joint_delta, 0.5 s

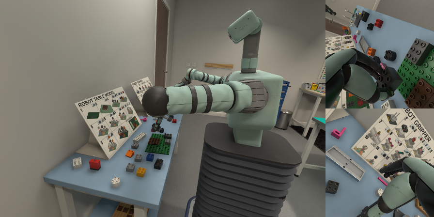R joints 13 79 2 125 88 -88 66, 440 -370 183, 0 -1 -100, 100 0 0, 81, tips 13 -10 103, 18 89 104, 3 90 105. L joints 83 53 -89 112 78 -38 5, 456 35 82, 26 2 -96, -7 100 0, 26, tips 13 -20 104, 17 -58 105, 3 -58 105. Torso joints 257. Base. Camera 181 788 483, 29 -90 -33, -94 -32 5

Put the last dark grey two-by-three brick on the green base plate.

R499490499478499509476500t500500500i500500500m500500500 L505482497480512497496486t502471489i500519494m500510496 B469548563
